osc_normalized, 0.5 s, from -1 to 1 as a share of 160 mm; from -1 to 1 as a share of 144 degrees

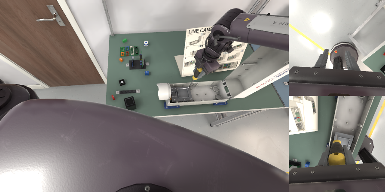R 557 -113 1052, 0 0 -100, -75 -67 0, 31. L 108 539 1054, -1 0 -100, 87 -50 0, 44. Base. Head 20 66. Camera 110 23 1600, 38 14 -91, 34 -94 0

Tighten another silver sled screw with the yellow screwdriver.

[-0.004, -0.018, -0.002, -0.002, 0.002, 0.418, 1.00, 0.000, 0.000, 0.000, 0.000, 0.000, 0.000, 0.21, 0.000, 0.000, 0.000, 0.000, 0.000]
